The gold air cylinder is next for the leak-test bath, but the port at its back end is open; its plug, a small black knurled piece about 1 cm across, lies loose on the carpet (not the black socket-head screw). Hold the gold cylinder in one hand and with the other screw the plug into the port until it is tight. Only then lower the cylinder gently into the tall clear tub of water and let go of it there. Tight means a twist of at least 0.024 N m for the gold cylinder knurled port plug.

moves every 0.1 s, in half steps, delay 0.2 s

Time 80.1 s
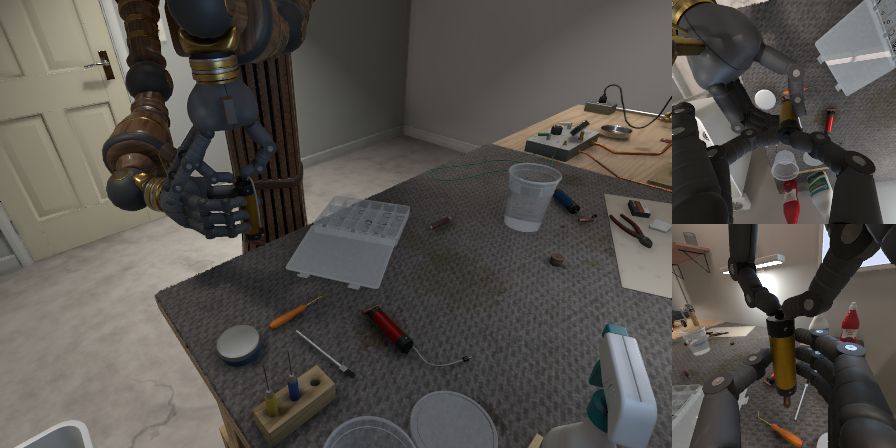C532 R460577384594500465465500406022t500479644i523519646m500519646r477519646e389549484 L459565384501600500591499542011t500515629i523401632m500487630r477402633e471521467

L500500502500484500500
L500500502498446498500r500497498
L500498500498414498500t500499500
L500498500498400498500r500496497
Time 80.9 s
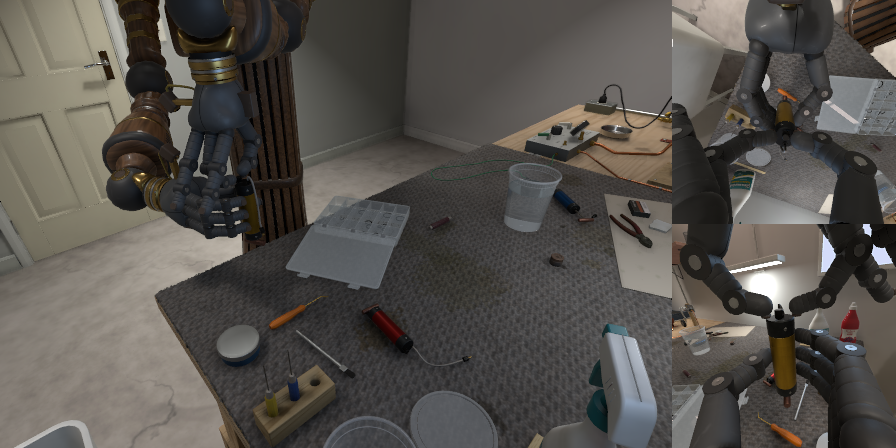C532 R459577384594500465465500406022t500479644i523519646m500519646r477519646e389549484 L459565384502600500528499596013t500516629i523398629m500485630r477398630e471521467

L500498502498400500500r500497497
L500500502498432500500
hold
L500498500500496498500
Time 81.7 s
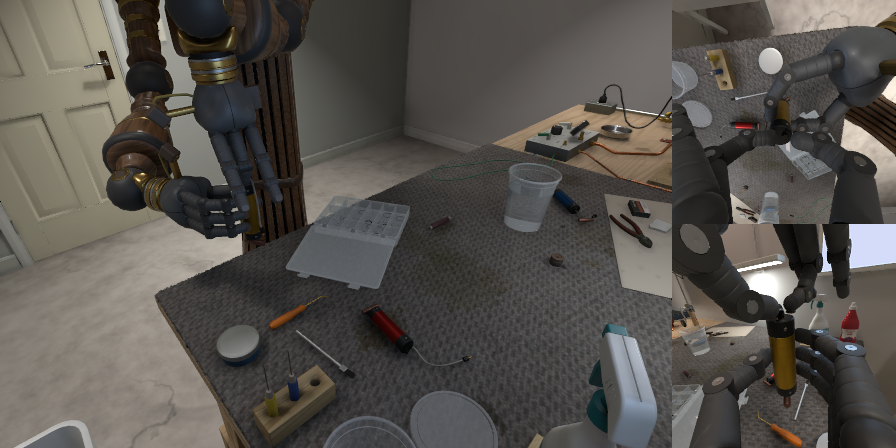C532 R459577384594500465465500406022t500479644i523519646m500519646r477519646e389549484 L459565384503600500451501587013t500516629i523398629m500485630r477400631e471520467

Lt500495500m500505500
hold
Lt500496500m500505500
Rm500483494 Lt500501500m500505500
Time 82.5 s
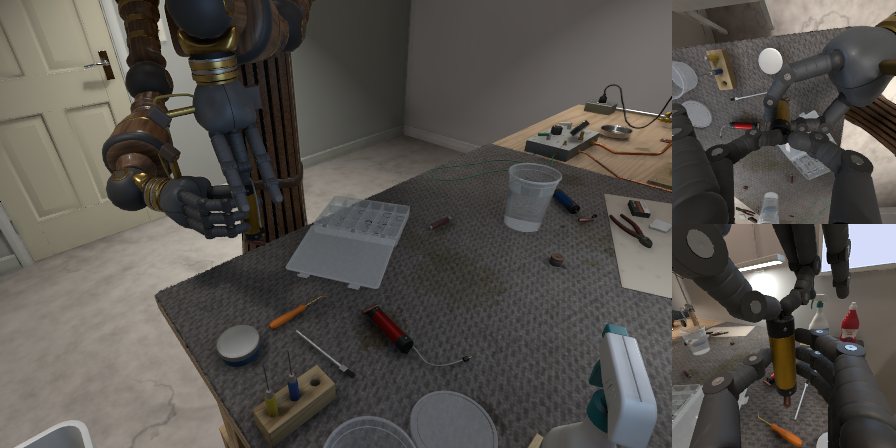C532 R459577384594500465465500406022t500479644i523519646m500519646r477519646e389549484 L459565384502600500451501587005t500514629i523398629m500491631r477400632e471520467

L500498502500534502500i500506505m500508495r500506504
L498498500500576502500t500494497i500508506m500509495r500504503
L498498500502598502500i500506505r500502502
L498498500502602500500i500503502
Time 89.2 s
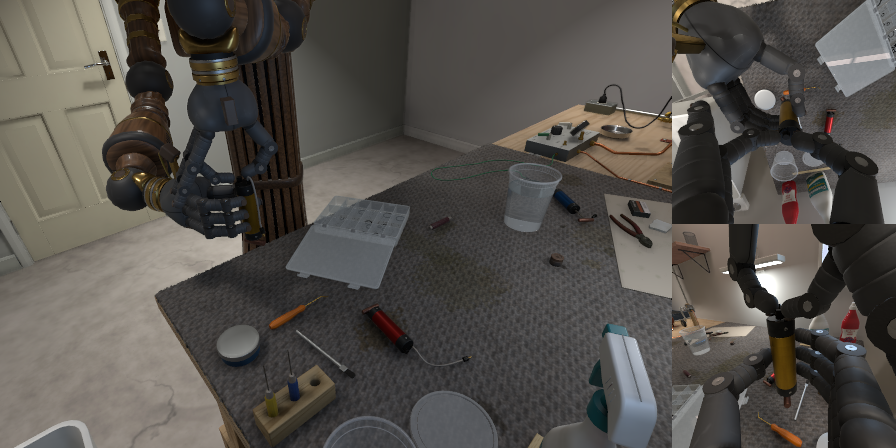C532 R459577384594500465465500406022t500479644i523519646m500519646r477519646e389549484 L459565384501600501590499543011t500517628i523413642m500488630r477411640e471520467

L500498500500424500500t500499501i500492494
L500498500500404500500r500494495
L502498500500398500500i500496497r500496496
L502500502500396500500
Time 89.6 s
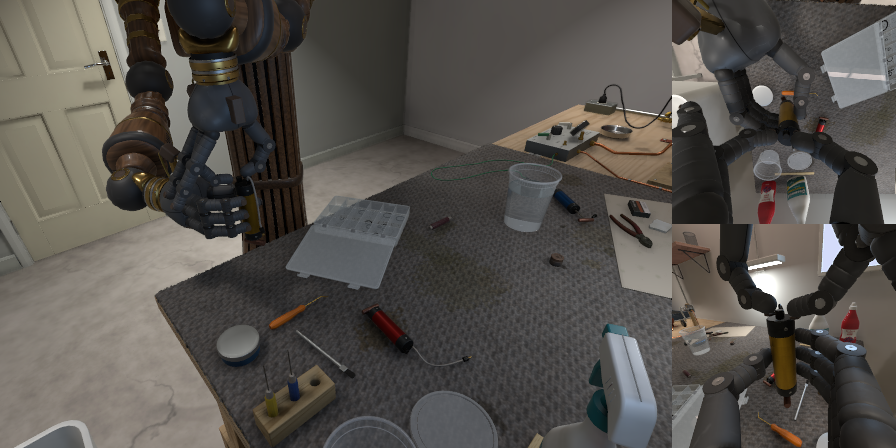C532 R459577384594500465465500406022t500479644i523519646m500519646r477519646e389549484 L459565383501600501574499567013t500516628i523405636m500486630r477402633e471520467

L502500502500396500500i500496497
L500500502500398498500i500496496
L500498502500398498500i500496496r500499499
L500498502498416498500
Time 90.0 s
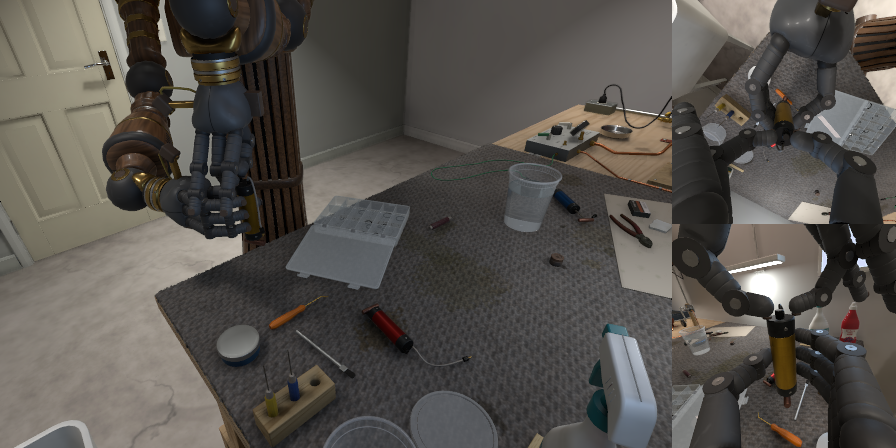C532 R459577384594500465465500406022t500479644i523519646m500519646r477519646e389549484 L459565383500600502506498600013t500516629i523402633m500486630r477399630e472519467

L500500500498458500500i500498498
L500500500500488500500
hold
hold
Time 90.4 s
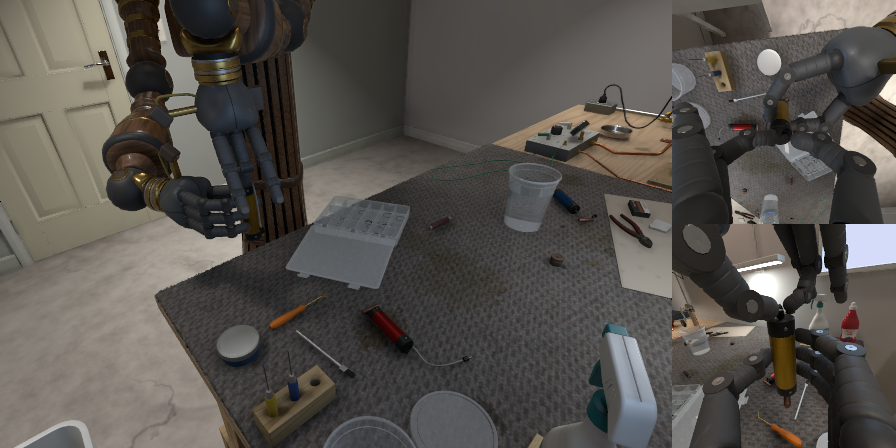C532 R459577384594500465465500406022t500479644i523519646m500519646r477519646e389549484 L459565383500600501451499587013t500516629i523403634m500486630r477398629e472520467

Lt500495500i500494494m500505500
hold
Lt500495500m500505500
Lt500501500m500505500
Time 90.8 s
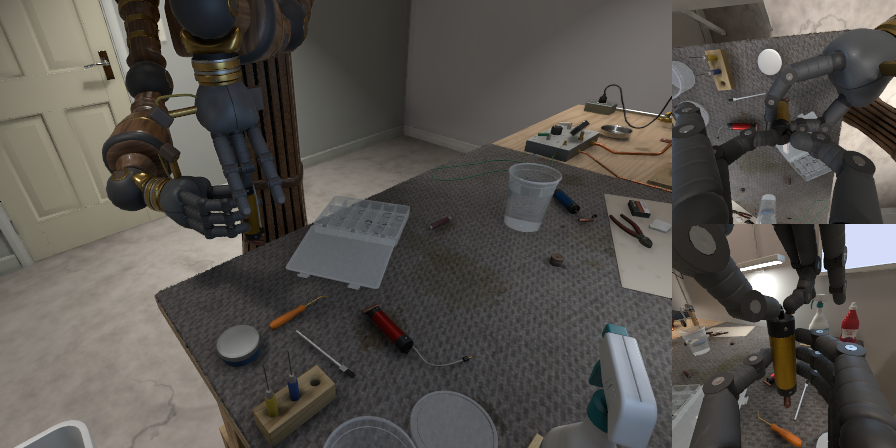C532 R459577384594500465465500406022t500479644i523519646m500519646r477519646e389549484 L459565383500600501450499587009t500514629i523403634m500487631r477398629e472520467

Lm500505500
Lt500499499m500501499
Lt500496497i500497497m500503497r500501501
Lt500493496i500500499m500506495r500504503
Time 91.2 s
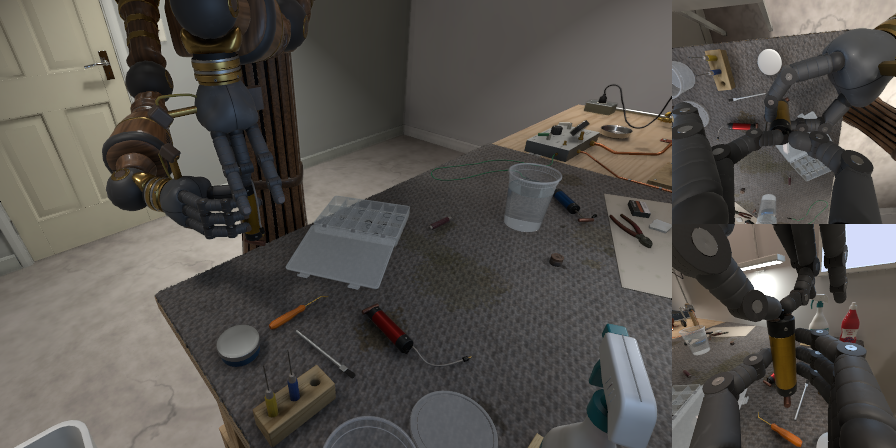C532 R460577384594500465465500406022t500479644i523519646m500519646r477519646e389549483 L459565383500600501450499587004t500514630i523402634m500492631r477398629e472520467

L500498502500520500500t500493496i500503503m500508495r500506505
L498498502500560500500i500504503r500506505
L498498500500592500500i500504503m500508495r500506505
L498498500500602500500t500494497i500504503m500509495r500507505
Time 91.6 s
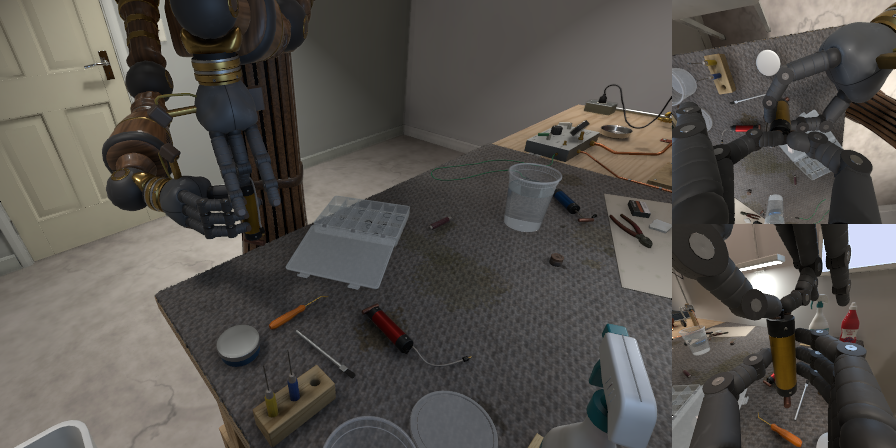C532 R460577384594500465465500406022t500479644i523519646m500519646r477519646e389549483 L459565383501600501461499592002t500512628i523406636m500492630r477402632e472520467

L498498500500602500500i500504503r500507504
L498498502500604500500r500507504
L498498502500604500500r500507504
L498498502502604502500
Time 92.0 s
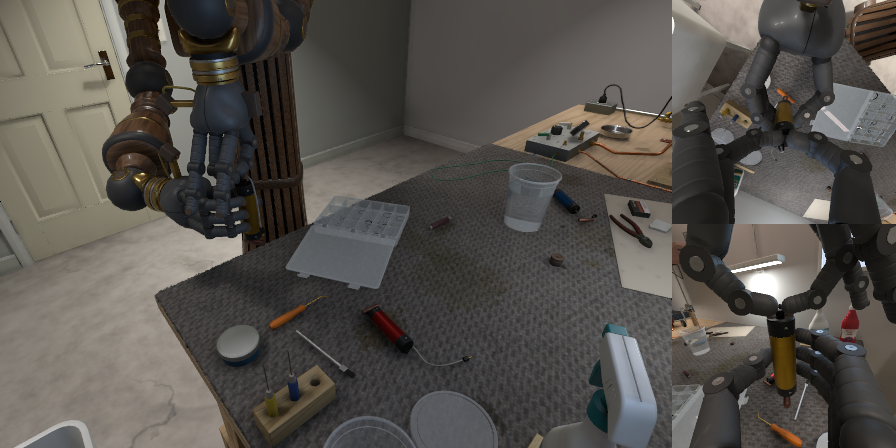C532 R459577384594500465465500406022t500480644i523519646m500519646r477519646e389549483 L459565383501600501535499594002t500512628i523410640m500492630r477410638e471520467

L500498502502596502500r500504503
L500498500500560500500r500504503
Lr500505503
Lr500506503
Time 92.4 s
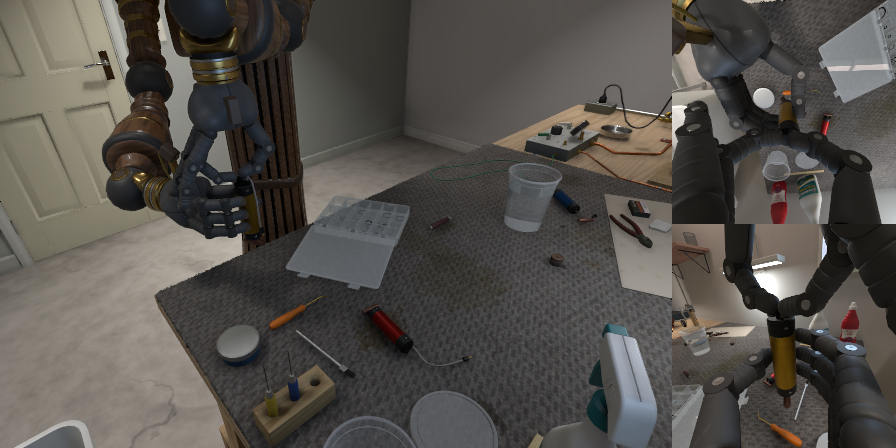C532 R459577384594500465465500406022t500480644i523519646m500519646r477519646e389549483 L459565384501600501588499547002t500512629i523411640m500492630r477415641e471520467

L500498502500500500500
hold
hold
Lt500496498m500507496
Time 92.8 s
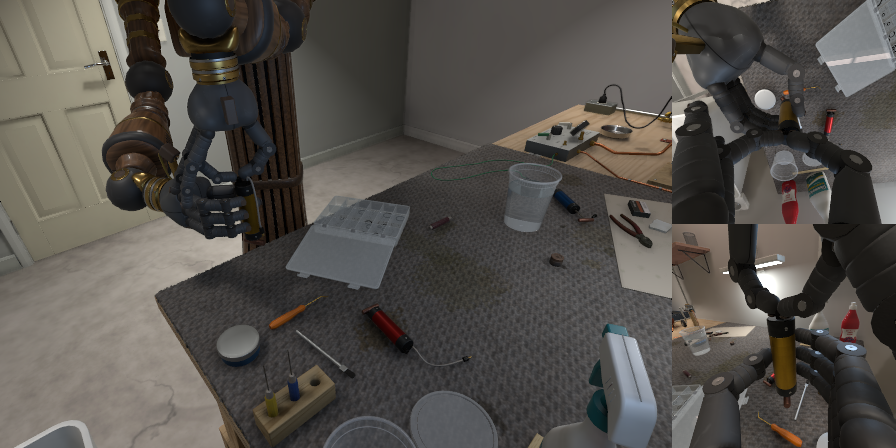C532 R459577384594500465465500406022t500480644i523519646m500519646r477519646e389549483 L459565384501600500590499543002t500512629i523411640m500492630r477421644e471521467

Lt500498499m500502499
Lt500501500m500499500r500499500
Lt500502500m500498500
Lt500504500m500497500
L500500500t500504500m500496500r500501500
Lr500501500
Li500496497m500497500r500494497
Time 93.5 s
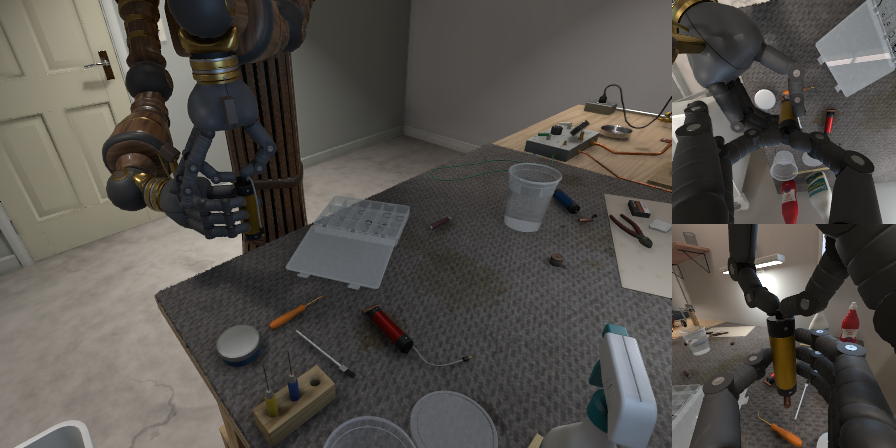C532 R460577384594500465465500406022t500480644i523519646m500519646r477519646e389549483 L459565384501600500590499543007t500514629i523411640m500490630r477420644e471521467

L500498502500494500500i500491494r500486492
L500498500500458500500r500486492
L500500500500420498500i500495496m500499500r500487491
L500500500500404498500t500499500i500492494r500489492
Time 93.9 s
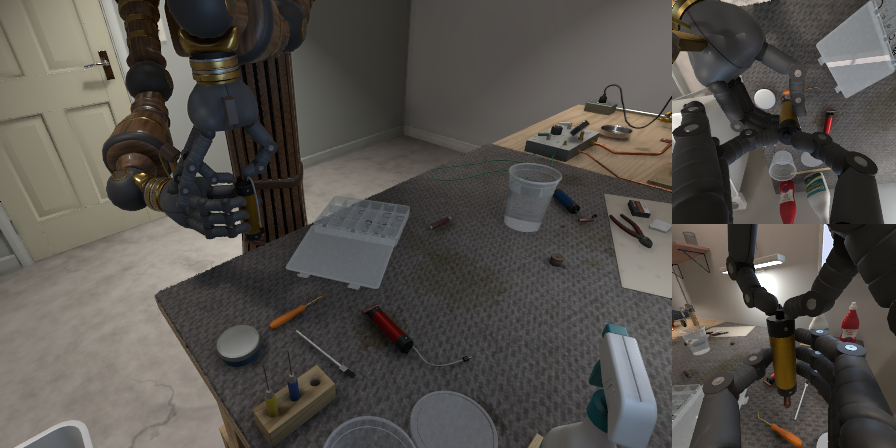C532 R460577384594500465465500406022t500480644i523519646m500519646r477519646e389549484 L459565384501600501587499549012t500517629i523407637m500487630r477413640e471520467

L500498500500400500500r500491493
L500498500498398500500i500494495r500494495
L502500502498396498500
L500500502500396498500
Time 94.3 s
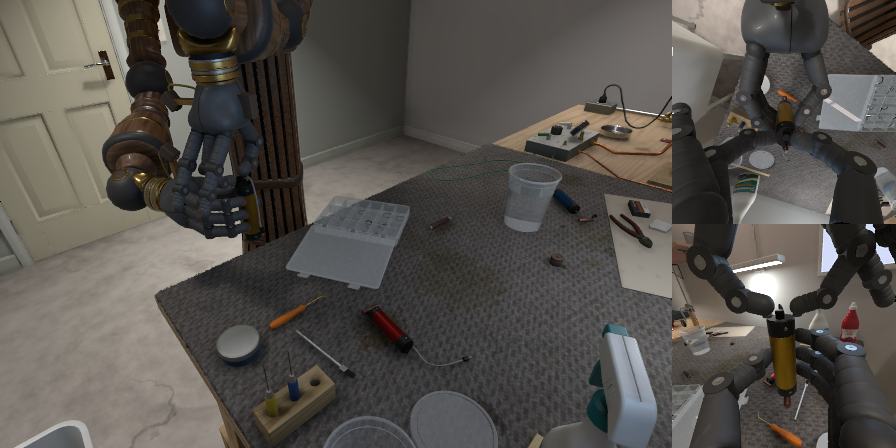C532 R459577384594500465465500406022t500480644i523519646m500519646r477519646e389549484 L459565383501600501533498594012t500516629i523400631m500486630r477400631e471519467

L500498502500398498500r500499499
L500498500498422498500
L500500500498462500500
hold
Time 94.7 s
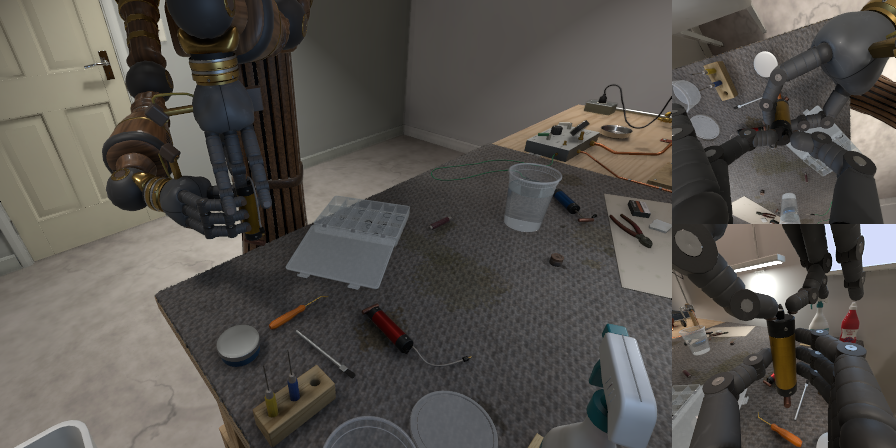C532 R459577384594500465465500406022t500480644i523519646m500519646r477519646e389549484 L459565383502600502459499591012t500516629i523397629m500486630r477398629e471519466

hold
L500498502
hold
hold
Lt500495500m500505500
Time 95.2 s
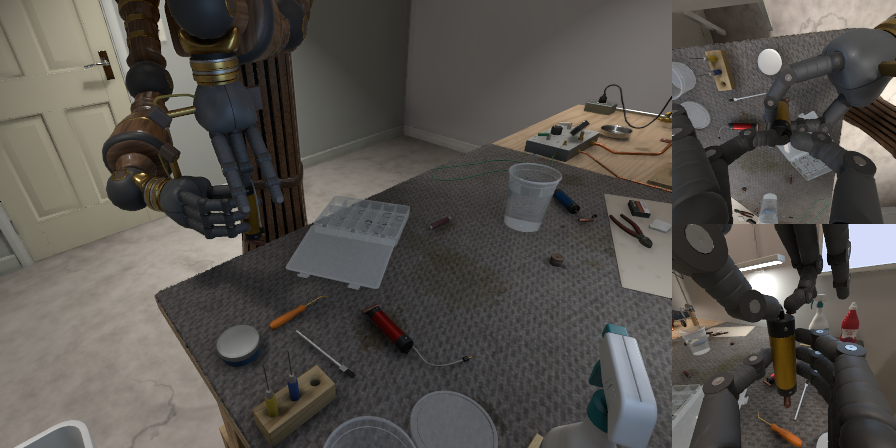C532 R459577384594500465465500406022t500480644i523519646m500519646r477519646e389549484 L459565383501600501451500587012t500516629i523397629m500486630r477398629e471519467

hold
hold
Lt500501500m500505500
Lm500505500
Lt500500499m500501499
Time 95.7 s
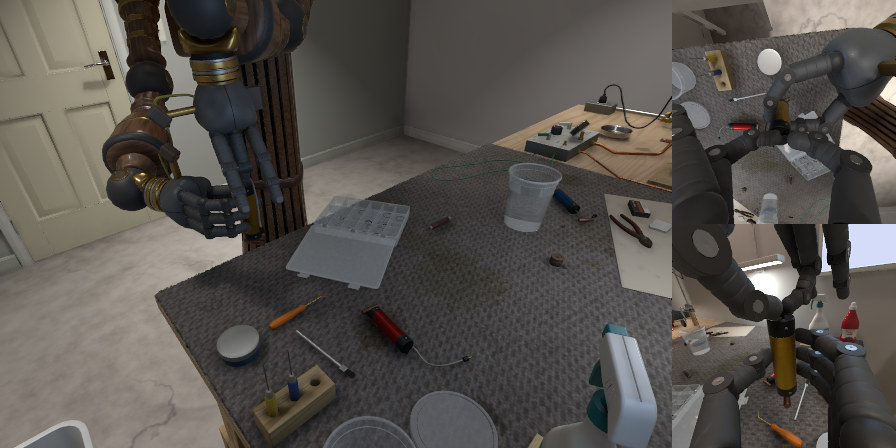C532 R459577384594500465465500406022t500480644i523519646m500519646r477519646e389549483 L459565383501600501451500587005t500512629i523397629m500490630r477398629e471520467

Lt500496498i500502502m500503497r500503503
Li500506505m500503497r500506505
L500498502500522500500i500508506m500504498r500506505
L500498502500564500500i500507506r500506505
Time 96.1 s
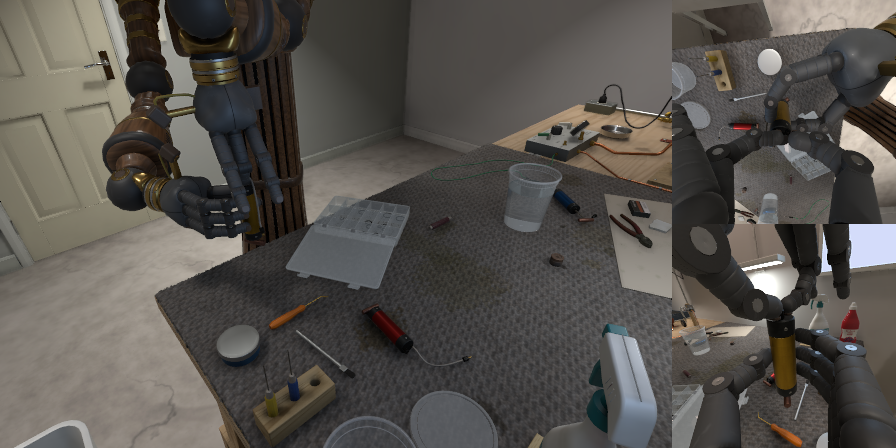C532 R459577384594500465465500406022t500480644i523519646m500519646r477519646e389549484 L459565383501600501451500587004t500513629i523397629m500492630r477398629e471519467

L498500500500592500500i500506505r500506505
L498500500500600502500i500506504r500507505
Rm500482493 L500498502500602502500t500497499i500501500r500504503
L500498502500604500500
